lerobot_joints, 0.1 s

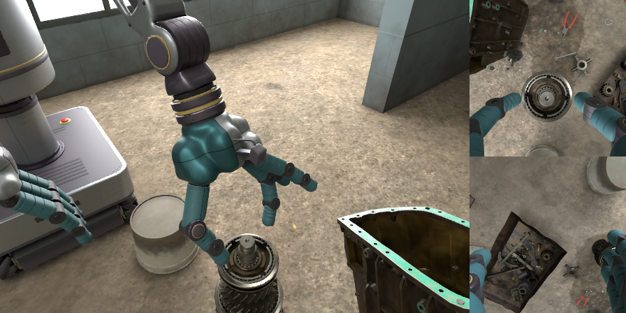R joints -9 78 -9 77 -23 29 -62, 736 -54 521, 0 0 -100, 0 100 0, 202, tips 0 -119 232, 37 116 235, 0 116 235, -37 116 235. L joints 1 85 -29 54 21 18 77, 962 315 525, 38 5 -92, 14 -99 0, 96, tips 0 63 232, 37 -164 207, 0 -61 234, -37 -164 207. Torso joints 19. Camera 1280 95 1004, -66 43 -61, 57 82 -4
{"right_j1.pos": -8.8, "right_j2.pos": 78.0, "right_j3.pos": -9.0, "right_j4.pos": 77.4, "right_j5.pos": -23.5, "right_j6.pos": 29.0, "right_j7.pos": -62.3, "right_grip.pos": 100, "right_thumb_x.pos": 0.0, "right_thumb_y.pos": -119.0, "right_thumb_z.pos": 232.1, "right_index_x.pos": 36.8, "right_index_y.pos": 116.4, "right_index_z.pos": 234.7, "right_middle_x.pos": 0.0, "right_middle_y.pos": 116.4, "right_middle_z.pos": 234.7, "right_ring_x.pos": -36.8, "right_ring_y.pos": 116.4, "right_ring_z.pos": 234.7, "left_j1.pos": 1.3, "left_j2.pos": 84.9, "left_j3.pos": -29.0, "left_j4.pos": 54.1, "left_j5.pos": 21.0, "left_j6.pos": 18.2, "left_j7.pos": 77.3, "left_grip.pos": 47, "left_thumb_x.pos": 0.0, "left_thumb_y.pos": 63.0, "left_thumb_z.pos": 232.2, "left_index_x.pos": 36.8, "left_index_y.pos": -163.6, "left_index_z.pos": 206.7, "left_middle_x.pos": 0.0, "left_middle_y.pos": -60.9, "left_middle_z.pos": 234.4, "left_ring_x.pos": -36.8, "left_ring_y.pos": -163.6, "left_ring_z.pos": 206.7, "t1.pos": 19.5}

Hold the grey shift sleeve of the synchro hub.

{"right_j1.pos": -8.8, "right_j2.pos": 78.0, "right_j3.pos": -9.0, "right_j4.pos": 77.4, "right_j5.pos": -23.5, "right_j6.pos": 29.1, "right_j7.pos": -62.3, "right_grip.pos": 100, "right_thumb_x.pos": 0.0, "right_thumb_y.pos": -119.0, "right_thumb_z.pos": 232.1, "right_index_x.pos": 36.8, "right_index_y.pos": 116.3, "right_index_z.pos": 234.7, "right_middle_x.pos": 0.0, "right_middle_y.pos": 116.3, "right_middle_z.pos": 234.7, "right_ring_x.pos": -36.8, "right_ring_y.pos": 116.3, "right_ring_z.pos": 234.7, "left_j1.pos": 1.4, "left_j2.pos": 85.1, "left_j3.pos": -29.0, "left_j4.pos": 54.0, "left_j5.pos": 21.0, "left_j6.pos": 18.1, "left_j7.pos": 77.3, "left_grip.pos": 64, "left_thumb_x.pos": 0.0, "left_thumb_y.pos": 82.0, "left_thumb_z.pos": 232.2, "left_index_x.pos": 36.9, "left_index_y.pos": -164.0, "left_index_z.pos": 206.3, "left_middle_x.pos": 0.0, "left_middle_y.pos": -78.9, "left_middle_z.pos": 234.4, "left_ring_x.pos": -36.9, "left_ring_y.pos": -164.0, "left_ring_z.pos": 206.3, "t1.pos": 19.5}
